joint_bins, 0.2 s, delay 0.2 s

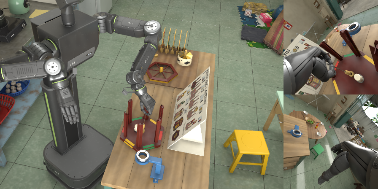R joints 167 77 -146 129 -101 81 -114, 432 -340 1199, 0 0 -100, 94 -34 -1, 81, tips 13 -10 103, 18 89 104, 3 90 105, -11 90 102, -24 88 86. L joints 97 22 -114 101 49 -62 92, 558 22 993, 4 0 -100, -100 9 -4, 0, tips 16 -32 90, 16 -44 91, 5 -38 54, -8 -36 48, -18 -35 44. Torso joints 792. Base. Camera 1157 -877 2102, -43 61 -67, 79 62 6

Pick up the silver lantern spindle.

128 128 128 128 128 128 128 255 128 128 128 128 128 128 128 128 128 128 128 128 128 128 128 127 123 126 126 125 123 129 0 128 128 128 128 128 128 128 128 128 128 128 128 128 128 128 128 128 128 128
